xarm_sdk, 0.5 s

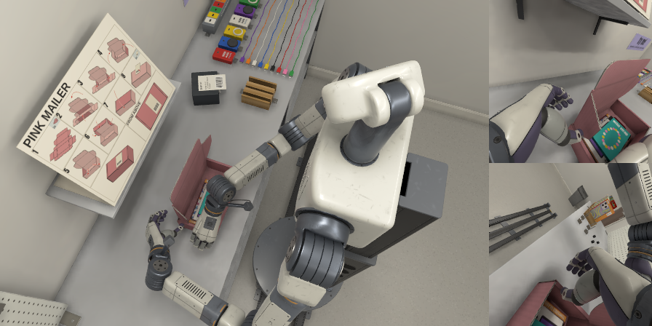R 375 155 842, 25 6 -97, -13 99 3, 36, tips 13 22 124, 21 72 125, 4 73 125, -13 73 122, -27 75 109. L 493 153 899, -21 -74 -64, -96 27 0, 57, tips 15 -11 124, 21 -83 125, 4 -83 125, -13 -84 122, -27 -85 109. Base. Camera 164 412 2122, 13 -40 -91, -94 -33 1
right.set_servo_cartesian([375.2, 154.6, 841.8, 178.3, 14.8, -172.9])
right.set_gripper_position(317)
right.move_thumb(13.2, 21.5, 124.4)
right.move_index(20.8, 72.0, 125.1)
right.move_middle(3.9, 72.7, 125.3)
right.move_ring(-12.8, 73.2, 121.6)
right.move_little(-27.0, 74.8, 109.4)
left.set_servo_cartesian([492.9, 152.9, 898.8, 179.9, -50.3, -105.4])
left.set_gripper_position(502)
left.move_thumb(15.2, -11.3, 124.3)
left.move_index(20.8, -83.0, 125.4)
left.move_middle(4.0, -83.1, 125.1)
left.move_ring(-12.6, -83.6, 121.6)
left.move_little(-27.2, -85.4, 109.1)
base.move(0.0, 0.0, 0.0)

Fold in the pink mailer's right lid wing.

right.set_servo_cartesian([375.0, 152.2, 828.9, 177.9, 13.9, -173.0])
right.set_gripper_position(325)
right.move_thumb(23.6, 20.4, 125.4)
right.move_index(20.9, 72.5, 125.1)
right.move_middle(3.8, 72.4, 125.3)
right.move_ring(-12.8, 73.9, 121.7)
right.move_little(-27.0, 74.6, 109.4)
left.set_servo_cartesian([481.9, 113.2, 898.3, 179.1, -52.3, -102.3])
left.set_gripper_position(233)
left.move_thumb(16.7, -36.0, 120.3)
left.move_index(20.8, -68.6, 124.4)
left.move_middle(4.0, -75.0, 124.2)
left.move_ring(-12.5, -76.3, 121.6)
left.move_little(-27.0, -77.7, 109.2)
